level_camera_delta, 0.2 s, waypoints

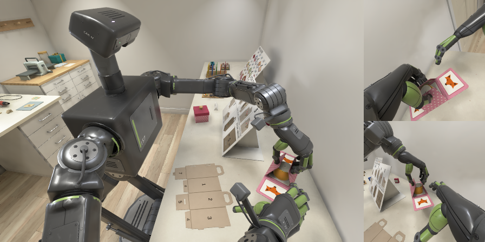R 190 452 246, -1 72 69, 96 -19 21, 96, tips 15 -36 106, 21 130 107, 4 130 108, -13 131 105, -30 123 86. L 293 437 336, -1 100 0, -71 -1 70, 32, tips 16 -22 124, 21 -69 125, 4 -69 125, -12 -67 122, -28 -66 109. Base. Camera 641, -4 59 81, 100 7 0

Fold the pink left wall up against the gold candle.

R505501507499500500500t500500500i500499499m500500500r500500500l500502498 L505502507499500501486t500480495i500511497m500506498r500503499l500500500 B512539507
